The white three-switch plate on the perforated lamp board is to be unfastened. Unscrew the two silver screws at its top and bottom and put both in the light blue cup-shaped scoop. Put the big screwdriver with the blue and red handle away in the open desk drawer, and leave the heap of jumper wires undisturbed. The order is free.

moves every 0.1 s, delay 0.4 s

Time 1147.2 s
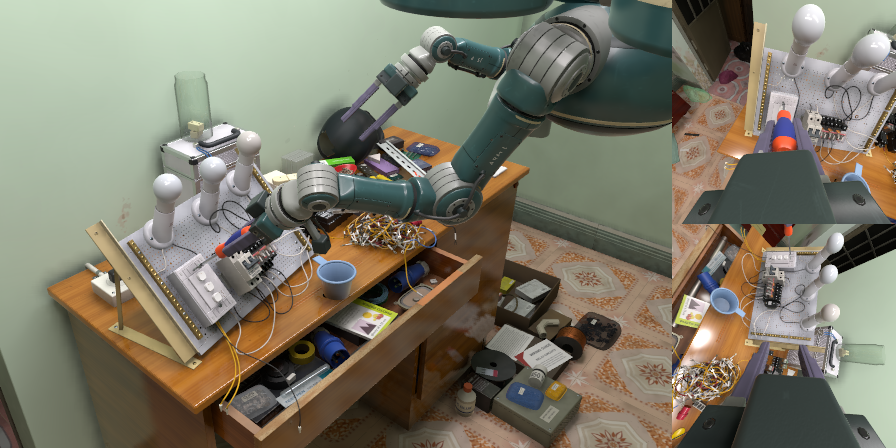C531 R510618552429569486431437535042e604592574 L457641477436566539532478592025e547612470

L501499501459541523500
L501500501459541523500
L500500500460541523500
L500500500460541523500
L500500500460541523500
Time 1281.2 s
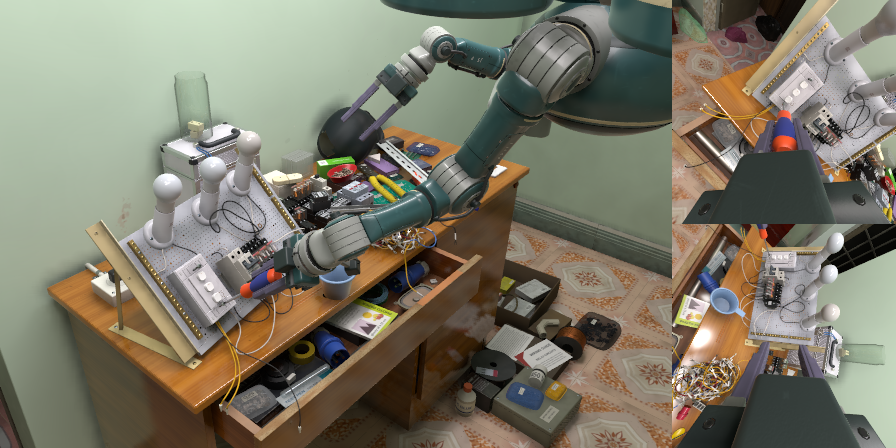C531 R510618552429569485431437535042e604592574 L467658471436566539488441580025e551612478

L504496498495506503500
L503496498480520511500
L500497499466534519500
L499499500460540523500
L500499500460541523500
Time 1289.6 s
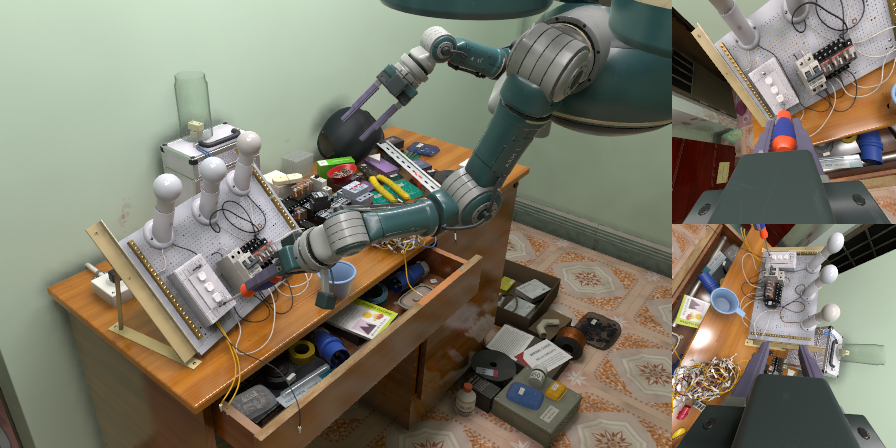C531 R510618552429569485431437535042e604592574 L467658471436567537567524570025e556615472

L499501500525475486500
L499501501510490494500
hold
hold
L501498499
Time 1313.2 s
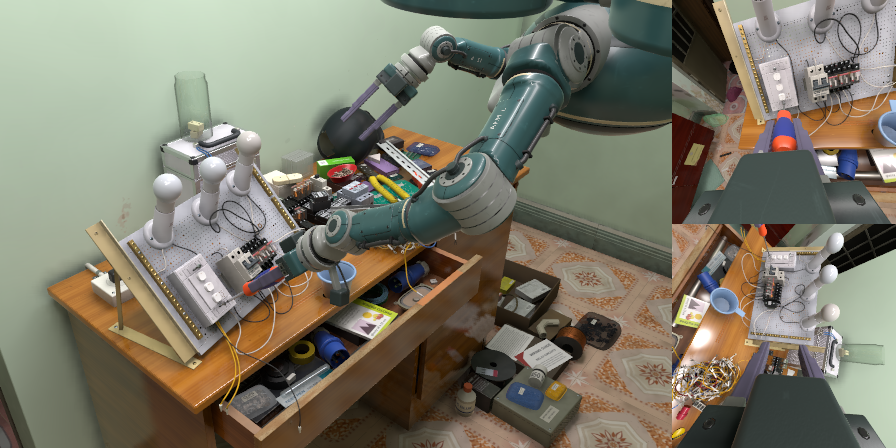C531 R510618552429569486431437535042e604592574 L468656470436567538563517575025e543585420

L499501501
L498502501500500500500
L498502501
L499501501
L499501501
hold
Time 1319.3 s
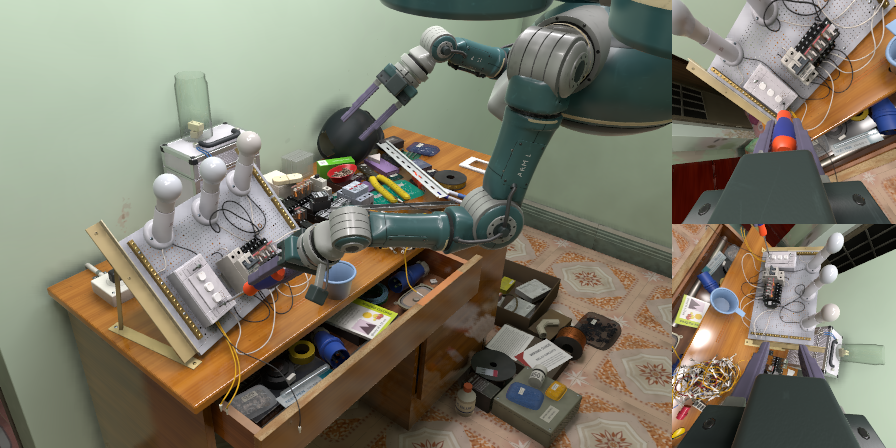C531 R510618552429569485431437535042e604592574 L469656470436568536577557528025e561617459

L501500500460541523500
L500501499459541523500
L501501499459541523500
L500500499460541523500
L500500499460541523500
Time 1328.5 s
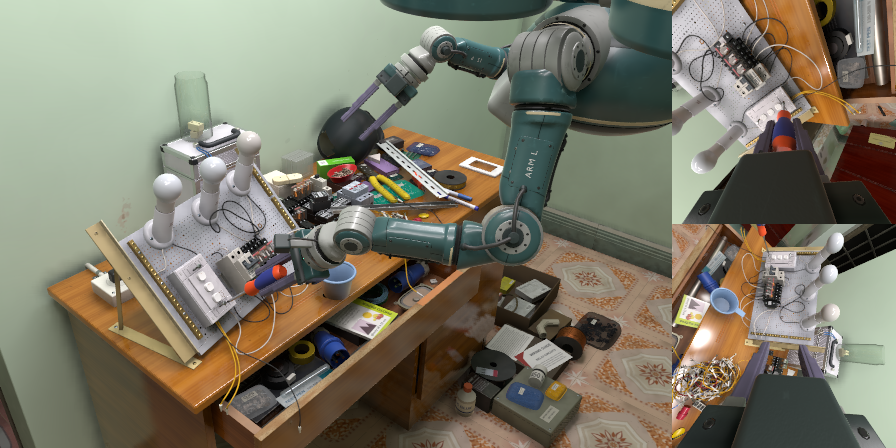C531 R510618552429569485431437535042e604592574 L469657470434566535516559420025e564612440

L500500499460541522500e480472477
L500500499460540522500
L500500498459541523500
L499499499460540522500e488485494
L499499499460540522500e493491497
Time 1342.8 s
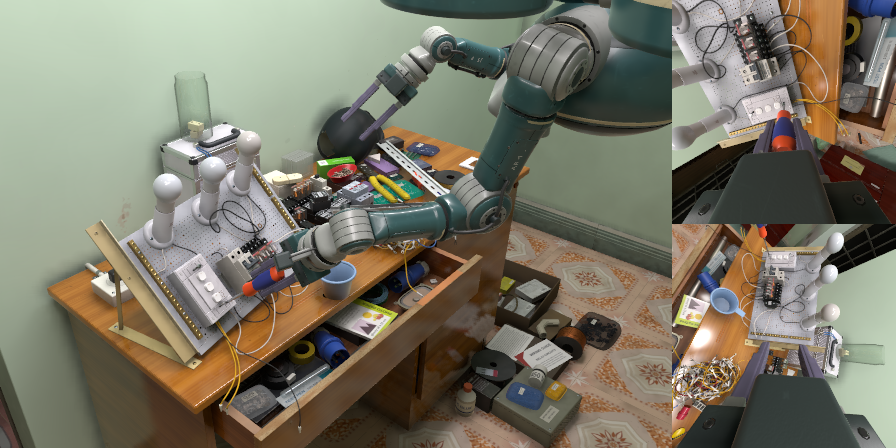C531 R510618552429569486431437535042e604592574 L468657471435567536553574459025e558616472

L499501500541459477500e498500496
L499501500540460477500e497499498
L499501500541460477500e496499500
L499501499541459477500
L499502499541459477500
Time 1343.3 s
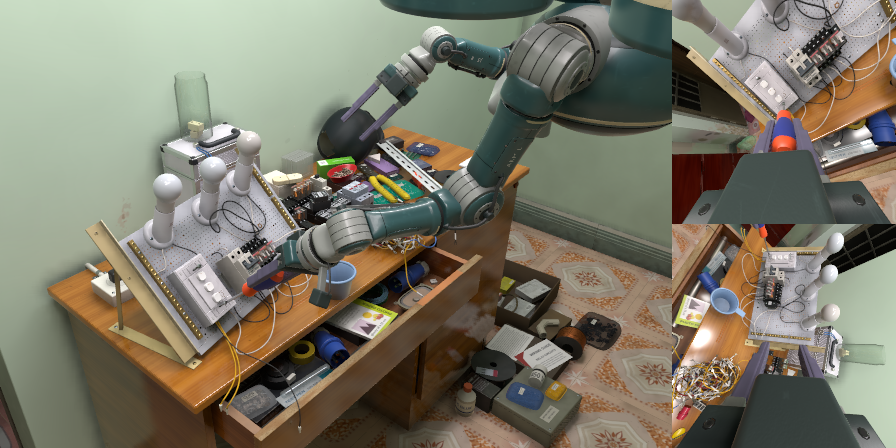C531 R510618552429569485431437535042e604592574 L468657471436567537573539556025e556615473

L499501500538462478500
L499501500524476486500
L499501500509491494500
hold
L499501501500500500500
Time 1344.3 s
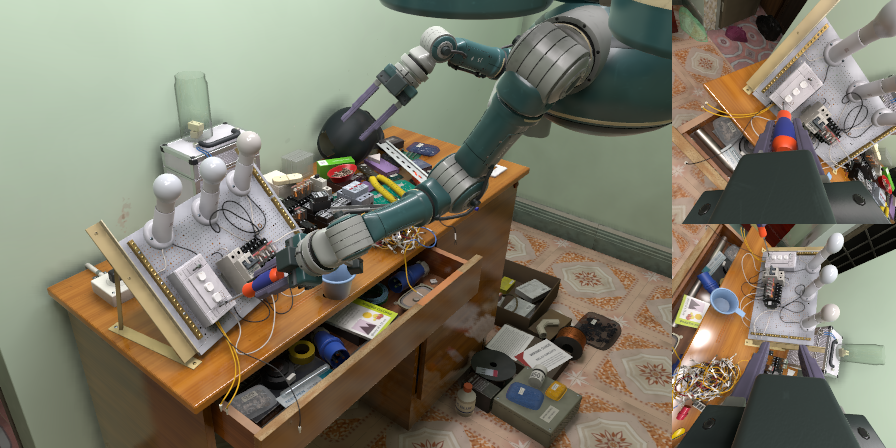C531 R510618552429569485431437535042e604592574 L468658470436566539488440579025e551612479

L502497498475525514500
L500497499463536521500
L500498500460540523500
L500499500460540523500
L500500501460541523500
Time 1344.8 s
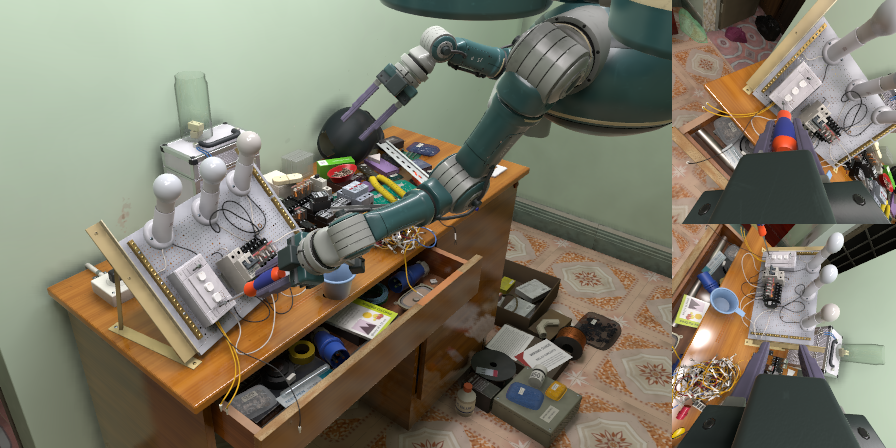C531 R510618552429569486431437535042e604592574 L469657470436566540493443582025e552613478

L500499501460541523500
L500499500460541523500
L501500501460540523500
L501500501459541524500
L501500501459541523500
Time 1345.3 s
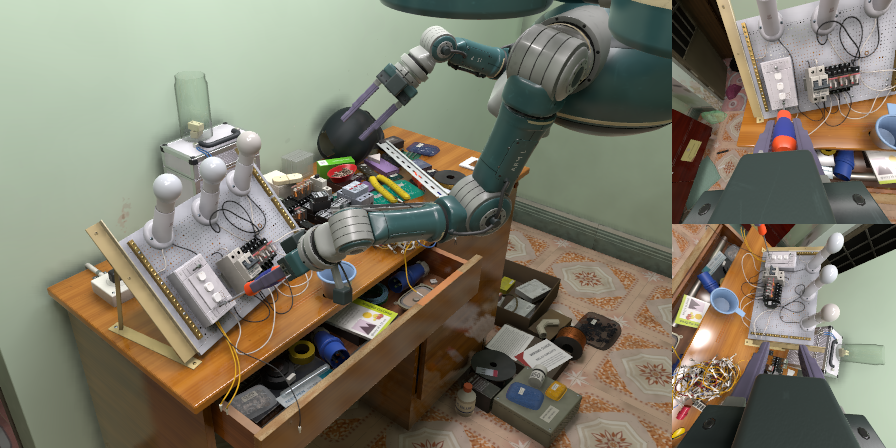C531 R510618552429569485431437535042e604592574 L469656470436567538562516577025e559617467

L500500500460541523500
L500500500460541523500
L501501499459541523500
L501500499460541523500
L501500499460541523500
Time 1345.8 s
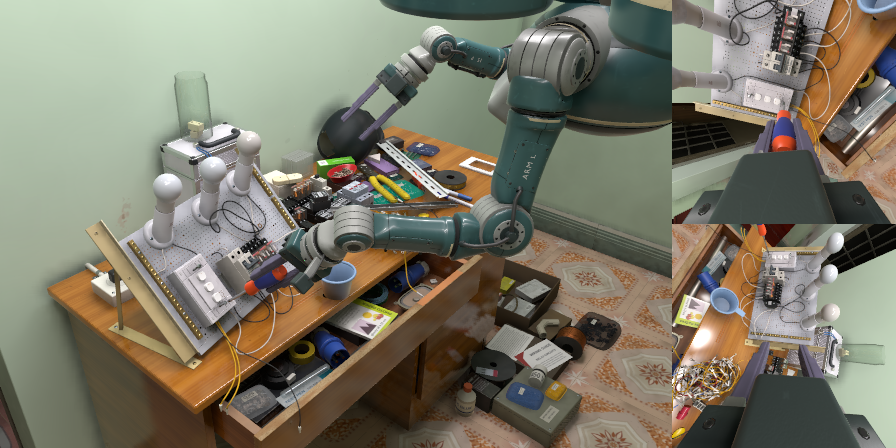C531 R510618552429569485431437535042e604592574 L469656470435567536568572488025e564617452

L500501499460541523500
L500501500460540523500
L500500499459541523500
L500500499459541523500
L500500498459541523500
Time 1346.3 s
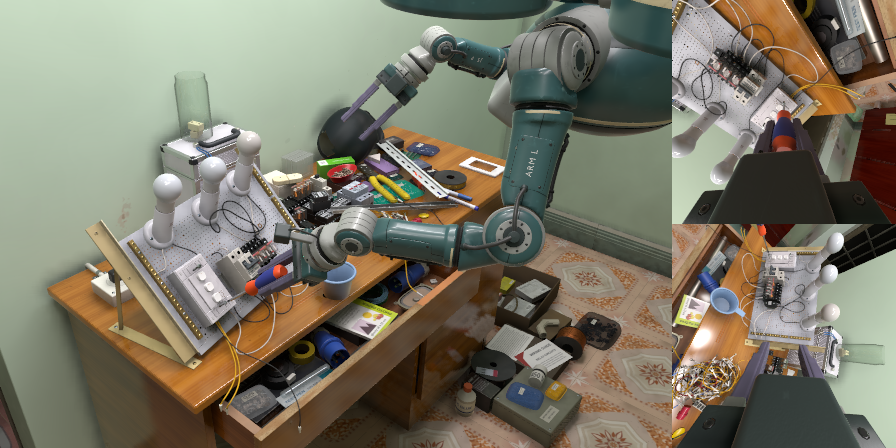C531 R510618552429569485431437535042e604592574 L470656470433565536499547412025e563610435

L500500499460540522500
L500500499460540522500
L499499499459541522500e487485494
L499499499460541522500e492491497
L499499500460540523500e494494499
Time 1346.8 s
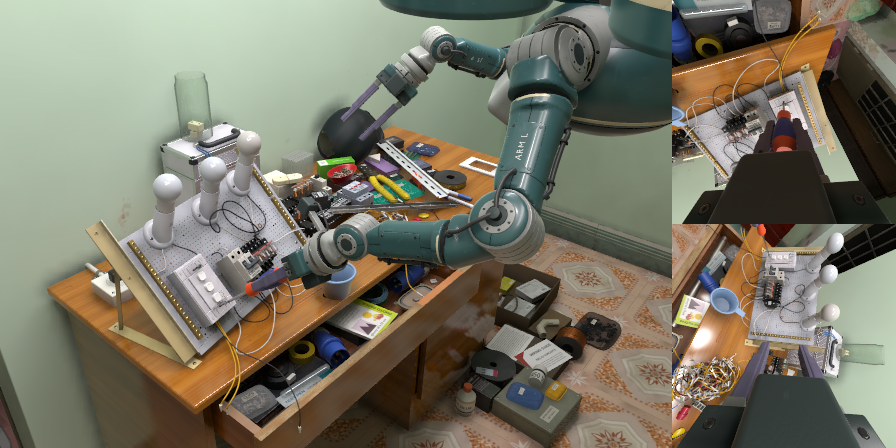C531 R510618552429569485431437535042e604592574 L470657470433564538432468433025e556598423

L499499500459541523500e494494499
L499499500459541523500e494494499
L499499500460541523500e494494499
L499499500459541523500e495495499
L499499501459541523500e497498500
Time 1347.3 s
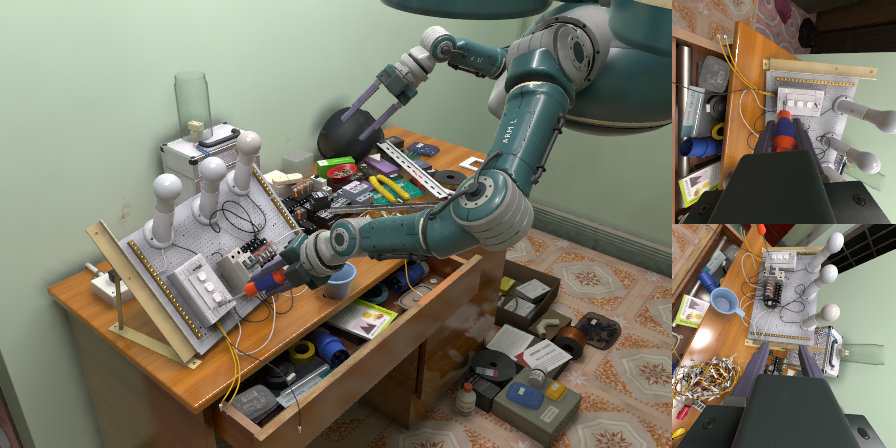C531 R510618552429569486431437535042e604592574 L469657469435565539441424527025e550591419

L499499501459541523500e497498500
L500499501459541523500
L500499501460540523500
L499499501469532518500
L499501501484516509500
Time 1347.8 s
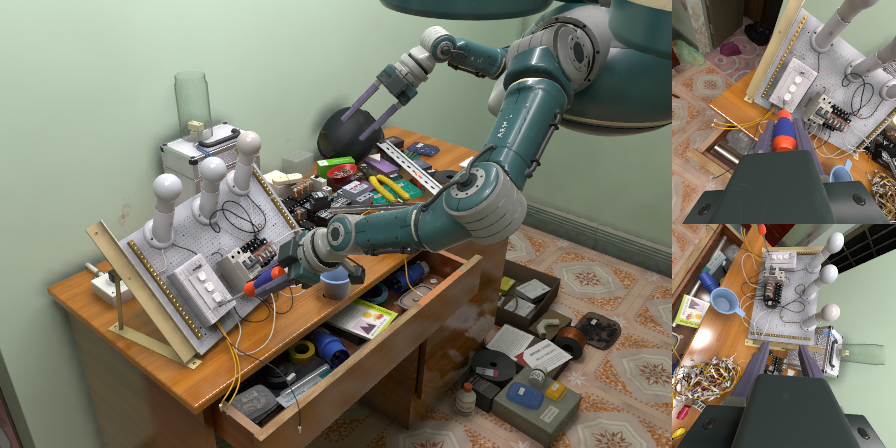C531 R510618552429569486431437535042e604592574 L469656469436566539516462591025e547589419

L499502501
hold
L499500500500500500500
hold
hold
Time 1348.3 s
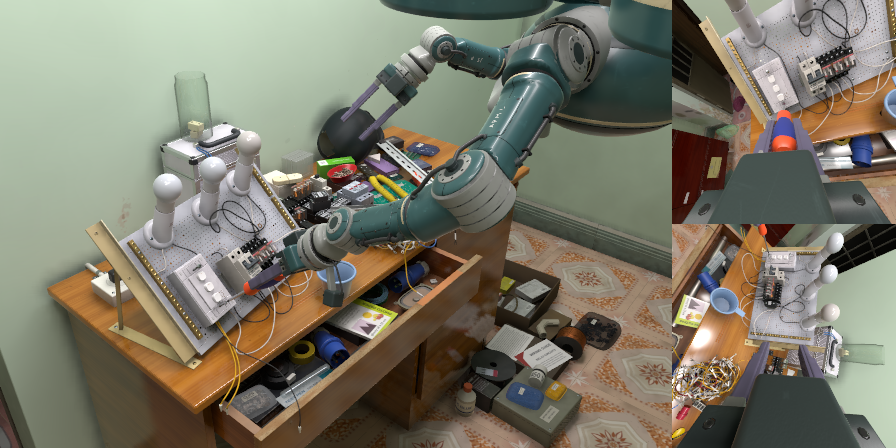C531 R510618552429569486431437535042e604592574 L469656470436567538568527568025e543584419

L499501500
L498502501
L498502501
L499501501
L499501500
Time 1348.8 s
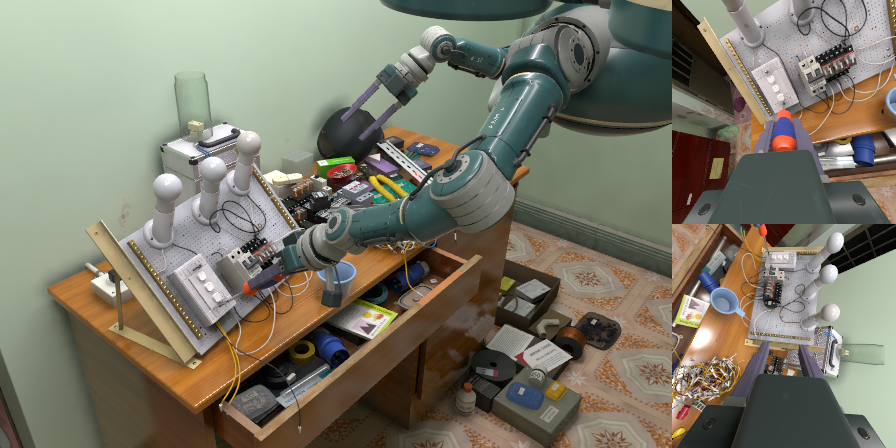C531 R510618552429569486431437535042e604592574 L468656470436567538568527568025e543585419

hold
hold
L499501500516484491500
L499501500532467482500
L499501500540459477500
L499501500541459477500
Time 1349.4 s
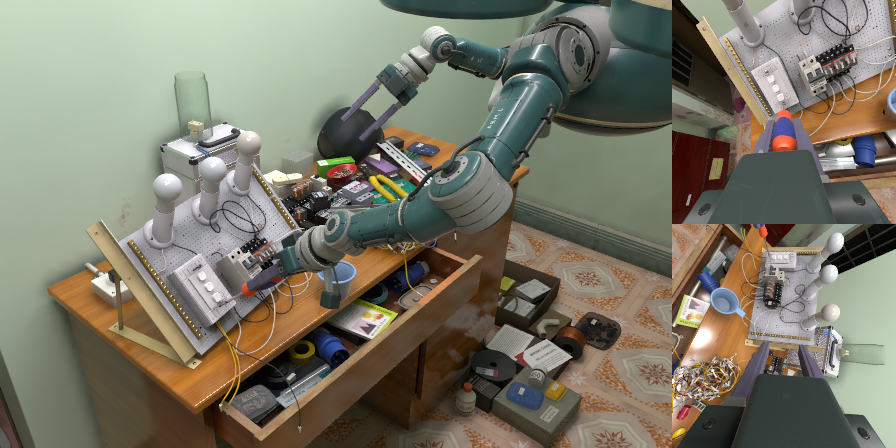C531 R510618552429569485431437535042e604592574 L468657470436567538568527568025e542585420

L499502500542458477500
L500502500542458477500
L499502500541458477500
L499501500541459477500
L499501501542458477500e521529523
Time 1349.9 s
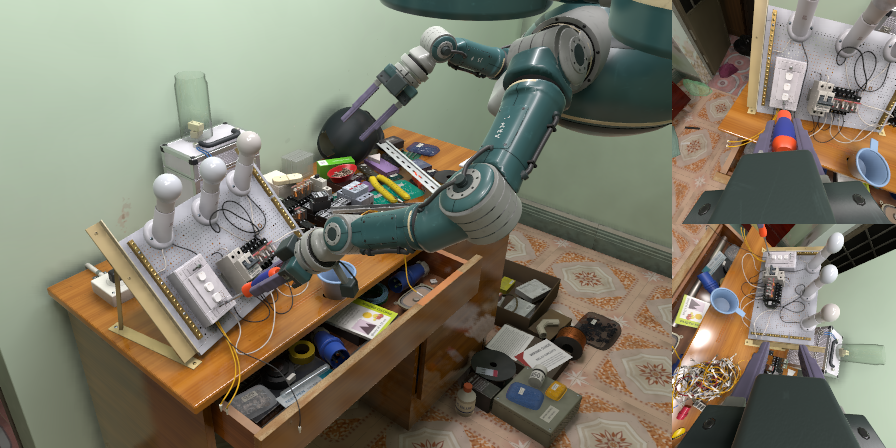C531 R510618552429569485431437535042e604592574 L468657470436567539526471592025e547590420

L500502501542458477500
L500502501542458477500
L500501501541459477500
L499501502541459477500
L499501502541459477500
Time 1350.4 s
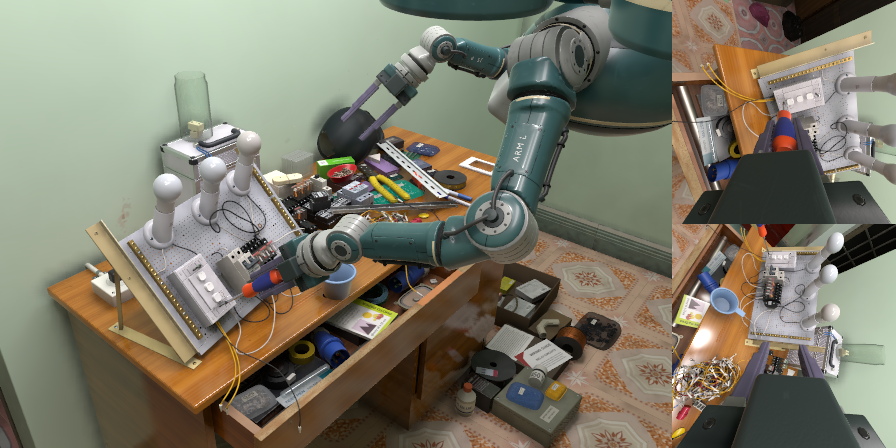C531 R510618552429569486431437535042e604592574 L468658470435565539448424539025e557603427

L499501502541458477500e505515538
L499501502541459477500
L499500502541458477500
L499500502541459477500
L499500501541459477500
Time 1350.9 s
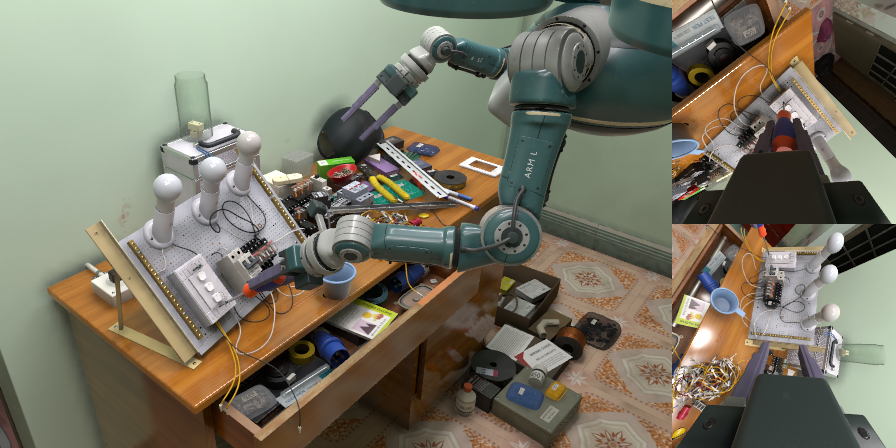C531 R510618552429569486431437535042e604592574 L469658470434564538429461441025e563613441

L498500501541459477500e491501535
L498500501541458477500
L498500501541459477500
L498500501540459477500
L498500501541459477500e488494520
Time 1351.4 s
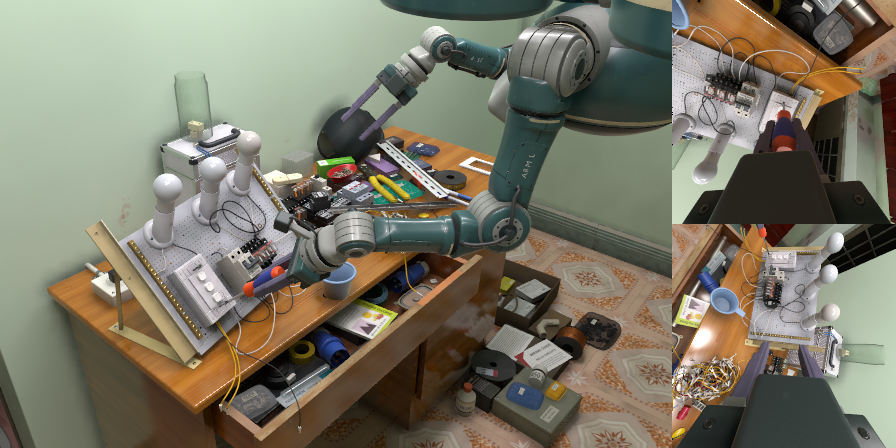C531 R510618552429569486431437535042e604592574 L469657471433565536490540409025e563617459

L498501501540459477500e493497506
L498501500541459477500e497499497
L498501500541460477500e498500495
L498501500541459477500e497500497
L499501500541459477500e497499498
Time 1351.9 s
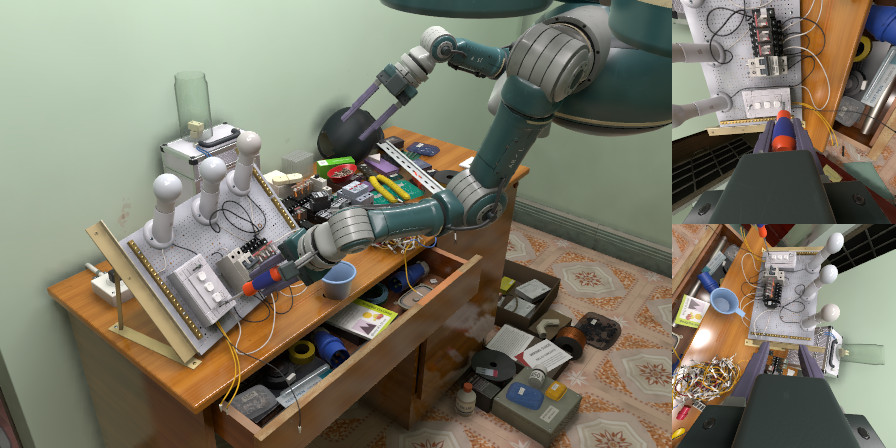C531 R510618552429569486431437535042e604592574 L468657471435567536564574477025e557615473

L499501500541459477500e497499499
L499501500540460477500e496499499
L499501499541459476500
L499501499541459476500
L499501500538462478500
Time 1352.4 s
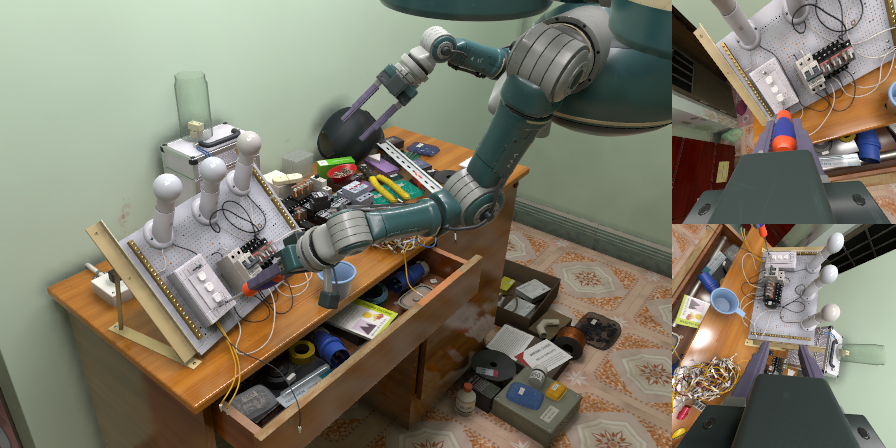C531 R510618552429569485431437535042e604592574 L468657470436567538566524571025e556615472

L499501500524475486500
L499501500510490495500
hold
hold
hold
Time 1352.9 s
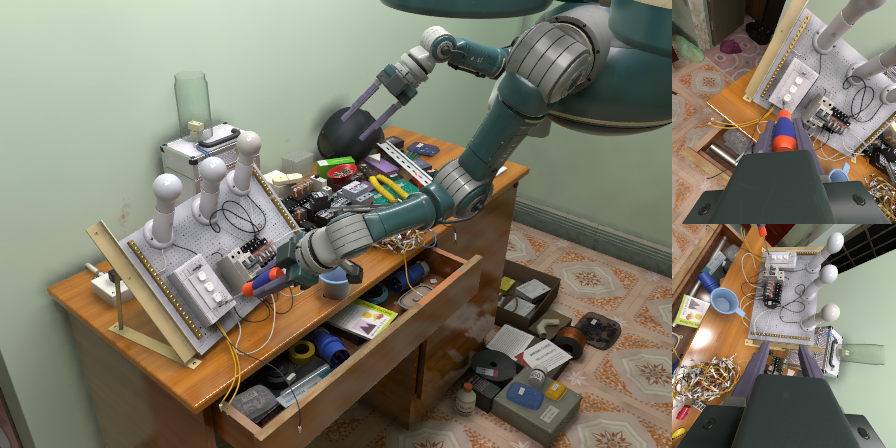C531 R510618552429569486431437535042e604592574 L468657470436566539498447585025e552613478

L501498499
L503496498496503502500
L503496498483517509500
L501497499469531517500
L500498499461539522500
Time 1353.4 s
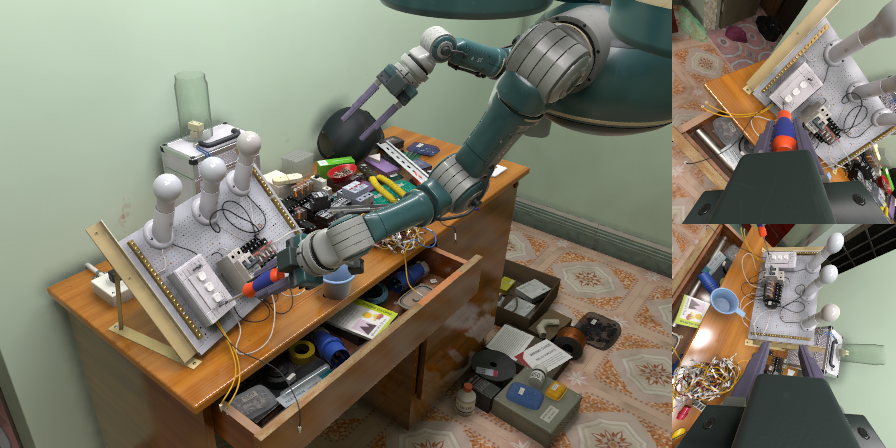C531 R510618552429569485431437535042e604592574 L468657470435565540488440579025e552612479

L500499500459541524500
L500500501459541523500
L500499501460541523500
L500499501460541523500
L500500500460541523500
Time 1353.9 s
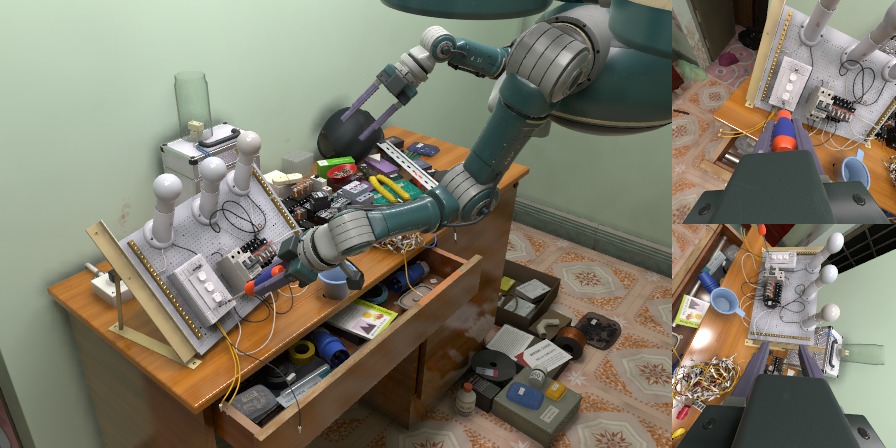C531 R510618552429569485431437535042e604592574 L469656469436567539529474592025e556615473

L501500500460541523500
L501500500460541523500
L501500501460541523500
L501500501459541523500
L501500500459541524500
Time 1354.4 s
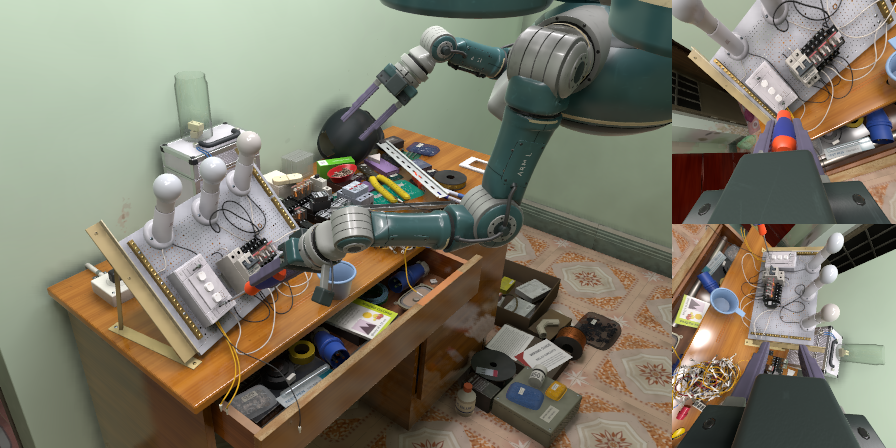C531 R510618552429569485431437535042e604592574 L469656470436568537577552538025e562617459

L500500500460540523500
L500500499460540523500
L500500499460541523500
L501501499460541522500
L500501499459541522500
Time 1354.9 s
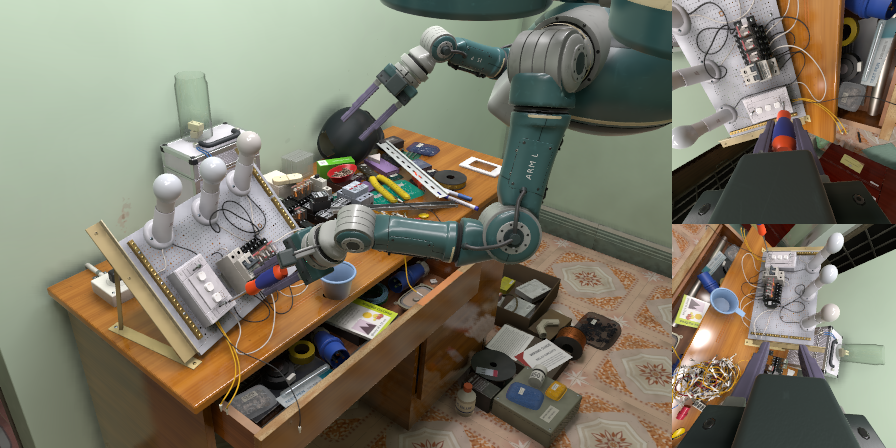C531 R510618552429569485431437535042e604592574 L470656470434567535539570441025e564614443

L500500499460541523500
L500500498460541523500
L500500498460540522500
L499500499459540522500
L499499500460541523500e486483492
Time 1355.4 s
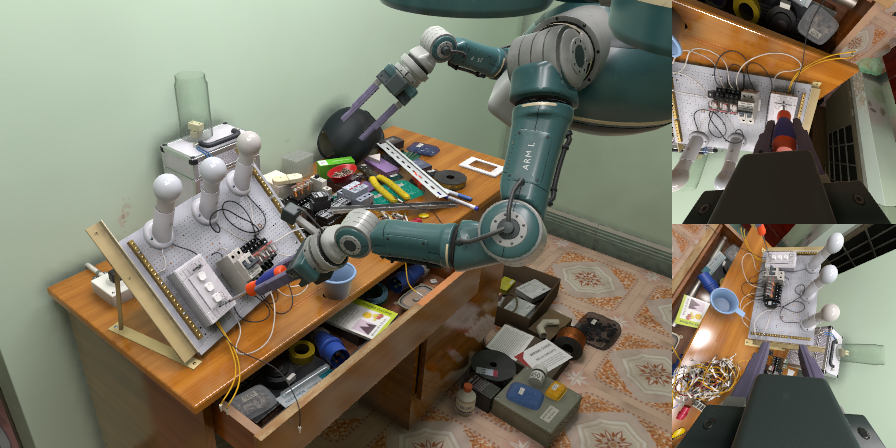C531 R510618552429569485431437535042e604592574 L470657470433565536460510409025e560605428

L500499500460541523500e491490496
L499499499460540522500e494493498
L499499499459540523500e493494499
L499499500459541523500e493493499
L499499500459541523500e494494499
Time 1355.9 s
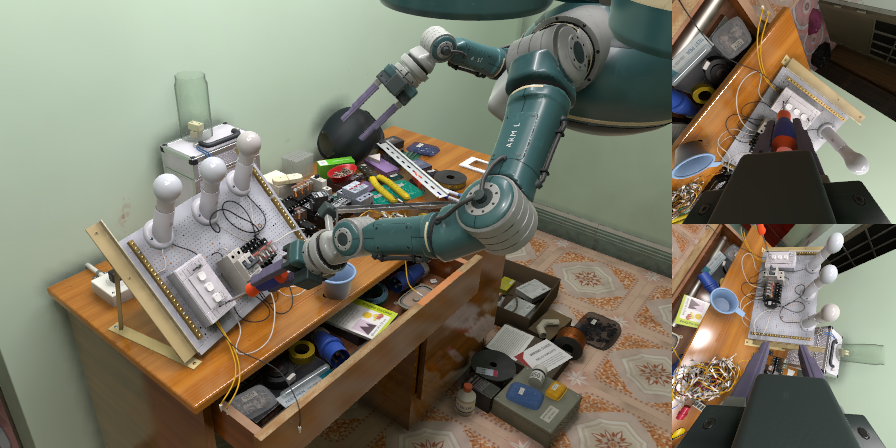C531 R510618552429569485431437535042e604592574 L470657469434564539426437478025e551593420

L499499500459541523500e495496500
L499499500459541523500e495497500
L500499501459541523500e497497500
L499499501459541523500e495495500
L500499501459541523500
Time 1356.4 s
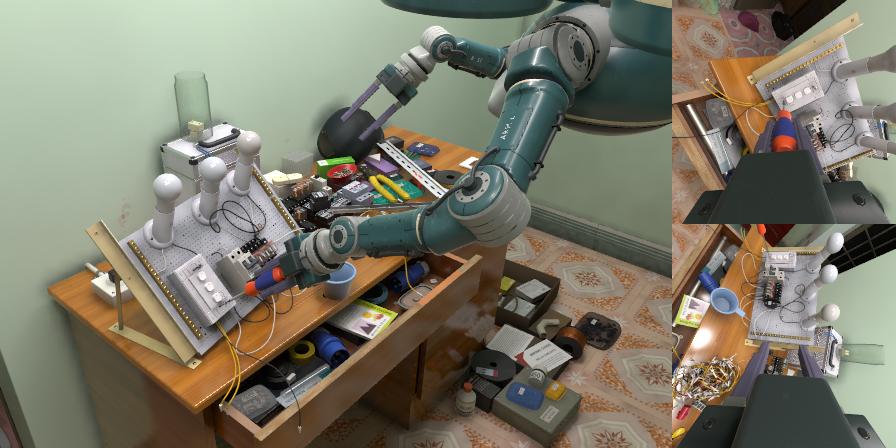C531 R510618552429569486431437535042e604592574 L469656469435565539475433570025e548589419

L500499501462538521500
L499500501475525514500
L498502502
L499502501
hold
